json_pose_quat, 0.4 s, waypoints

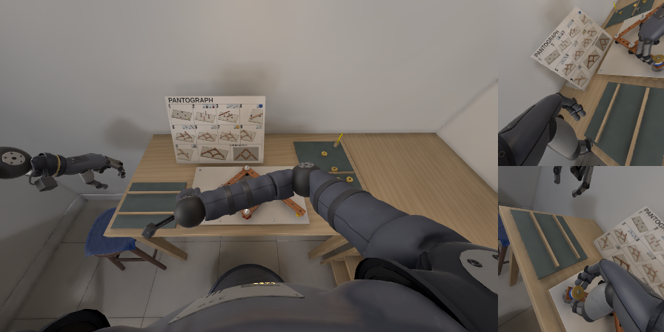R 384 157 70, 0 0 -100, 92 40 0, 25, tips 15 27 124, 24 67 125, 6 67 125, -10 40 66, -21 39 59. L 502 413 151, 0 0 -100, -74 68 0, 41, tips 15 -19 124, 24 -75 125, 6 -75 125, -10 -40 65, -21 -39 59. Base. Head -9 53. Camera 124 -11 640, 60 -9 -80, -15 -99 0
{"right": {"position": [0.384, 0.157, 0.070], "rotation": [0.000, 0.550, 0.835, -0.001], "gripper": 0.025, "thumb": [0.015, 0.027, 0.124], "index": [0.024, 0.067, 0.125], "middle": [0.006, 0.067, 0.125], "ring": [-0.010, 0.040, 0.066], "little": [-0.021, 0.039, 0.059]}, "left": {"position": [0.502, 0.413, 0.151], "rotation": [0.001, 0.403, -0.915, 0.002], "gripper": 0.041, "thumb": [0.015, -0.019, 0.124], "index": [0.024, -0.075, 0.125], "middle": [0.006, -0.075, 0.125], "ring": [-0.010, -0.040, 0.065], "little": [-0.021, -0.039, 0.059]}, "base": [0.000, 0.000, 0.000], "head": [-0.149, 0.921]}

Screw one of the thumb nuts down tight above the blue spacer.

{"right": {"rotation": [-0.001, 0.549, 0.836, 0.000], "gripper": 0.018, "thumb": [0.015, 0.030, 0.124], "index": [0.024, 0.061, 0.126], "middle": [0.006, 0.062, 0.125], "ring": [-0.010, 0.040, 0.065], "little": [-0.022, 0.039, 0.059]}, "left": {"position": [0.501, 0.413, 0.152], "rotation": [0.001, 0.401, -0.916, 0.001]}, "base": [0.000, 0.000, 0.001]}
